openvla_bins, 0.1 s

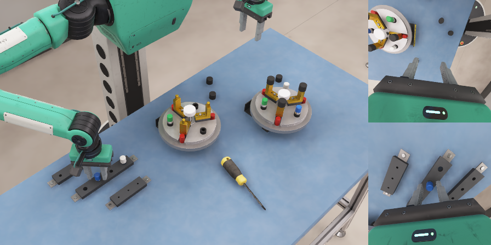R -256 155 1305, 1 66 75, -100 -4 5, 34. L 213 -291 1421, 0 67 74, -66 -56 50, 56. Base. Camera 1116, 0 -66 -75

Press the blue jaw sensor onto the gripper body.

128 128 128 128 128 128 78 128 128 128 128 128 128 131 128 128 128
